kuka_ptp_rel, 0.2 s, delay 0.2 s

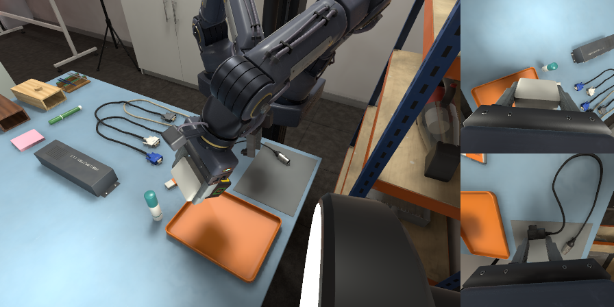R joints -61 59 -16 82 0 43 131, 410 205 84, 16 16 -97, -97 -14 -18, 34. L joints 11 43 20 64 -14 59 -15, 648 187 178, 26 -36 -90, -38 -89 25, 75. Torso joints 456. Camera 858 428 561, -59 -40 -71, -56 83 0

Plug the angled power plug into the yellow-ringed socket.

R: PTP_REL {A1 7.14, A2 -2.36, A3 6.13, A4 0.86, A5 1.66, A6 -10.06, A7 -6.95}
R: GRIP(0.0)
L: PTP_REL {A1 0.03, A2 0.14, A3 -0.01, A4 -0.16, A5 -0.01, A6 0.03, A7 -0.08}
L: GRIP(64.7)
